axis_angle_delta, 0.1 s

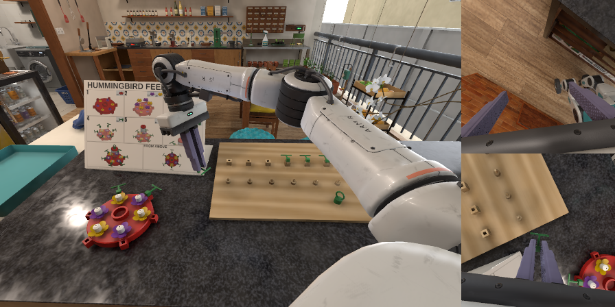R 540 -279 91, -22 -6 -97, -25 97 0, 11. L 353 408 278, 0 0 -100, 0 -100 0, 128. Base. Head -40 34. Camera 138 -57 437, 63 -53 -56, -65 -76 0

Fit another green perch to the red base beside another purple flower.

right position: 1.1 4.4 0.0; rotation: 0.00 0.00 -1.00 21.5; gripper: 0.0
left position: 0.0 0.0 0.0; rotation: -1.00 0.07 0.03 0.1
head: 0.1 0.0
